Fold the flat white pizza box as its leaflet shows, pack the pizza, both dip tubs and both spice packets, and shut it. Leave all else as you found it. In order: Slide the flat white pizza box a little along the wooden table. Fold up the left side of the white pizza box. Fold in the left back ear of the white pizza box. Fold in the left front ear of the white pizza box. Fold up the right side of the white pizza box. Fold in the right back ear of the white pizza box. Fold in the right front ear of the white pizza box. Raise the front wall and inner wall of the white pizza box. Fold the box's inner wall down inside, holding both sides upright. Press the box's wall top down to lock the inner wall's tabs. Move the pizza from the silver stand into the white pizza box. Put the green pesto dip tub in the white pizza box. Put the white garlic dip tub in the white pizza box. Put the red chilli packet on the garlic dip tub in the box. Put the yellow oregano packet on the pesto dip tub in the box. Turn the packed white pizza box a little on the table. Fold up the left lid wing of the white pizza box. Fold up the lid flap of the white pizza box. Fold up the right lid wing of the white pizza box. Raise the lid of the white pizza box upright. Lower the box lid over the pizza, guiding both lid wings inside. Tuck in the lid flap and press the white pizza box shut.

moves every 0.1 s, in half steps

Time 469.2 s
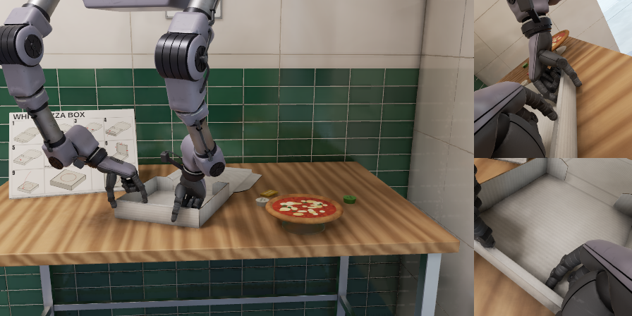C514 R457618557468590470509534594024t515522624i523578625m505545569r488542562l473538556e471505497 L422609567517599501402517490050t515497625i525406626m505457575r489460566l473462559e372501527

Ri500500501m500498506r500498503l500500503 Li499510501
Rm500498506r500498503l500500502
Rt500498500i500499500r500499502 L505528489i499511501
R504496495m500500501r500499502 L507518493i499512501
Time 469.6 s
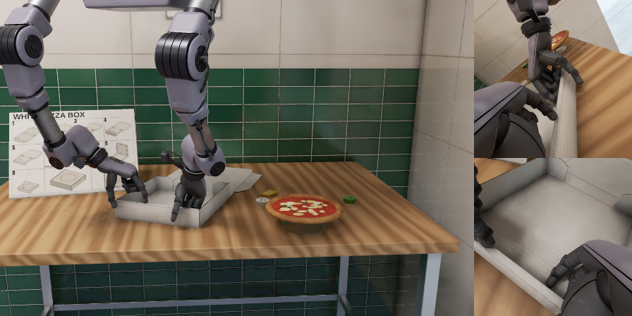C514 R457617557468590470509534594026t515519624i523578626m505543575r489540565l473538559e471505497 L422609567517599501402517490050t515497625i525407626m505457575r489460566l473462559e372501527

R504488495i500499500m500500499 L508506497i499512501
R502474496i500498500 L506492498i499511501
R500458500m500500498 L503478500i499509500
R498442501i500498500m500500499 L501462502i500502500
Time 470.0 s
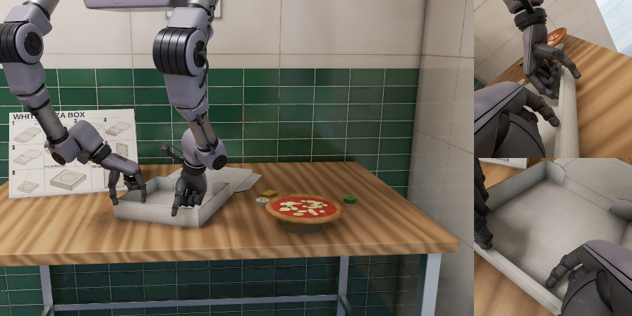C514 R457612557468590470509534593027t515518624i523576625m505543575r489540567l473538559e470502493 L423606567511599501401512490044t515497625i524418626m505457575r489460566l473462559e372499524

R501430502 L501454502i501494500
R500432500 L499458498i501492500
R500442500 L499466498
R501468502 L500480500i500497499
